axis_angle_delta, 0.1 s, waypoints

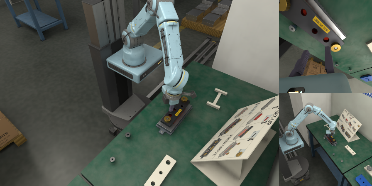R 522 -274 925, -2 0 -100, 83 -55 -1, 45. Base. Camera 787 -809 1630, -45 53 -72, 78 63 -2

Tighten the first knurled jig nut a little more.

position: -0.1 1.4 0.1; rotation: 0.00 0.01 1.00 25.0
base: 0.0 0.0 0.0
